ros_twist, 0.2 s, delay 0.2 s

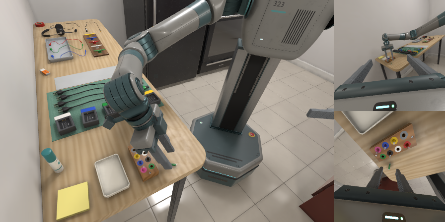R 673 -310 42, -8 42 -90, -99 -14 2, 47. L 598 50 215, 14 -99 -7, -99 -14 -8, 128. Camera 965 -260 514, -71 -16 -69, -27 96 6

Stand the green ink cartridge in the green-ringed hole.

right_twist: {linear: {x: 0.002, y: 0.001, z: 0.000}, angular: {x: 0.00, y: 0.00, z: 0.00}}
right_gripper: {position: 0.047}
left_twist: {linear: {x: 0.000, y: 0.000, z: 0.000}, angular: {x: 0.00, y: 0.00, z: 0.00}}
left_gripper: {position: 0.128}
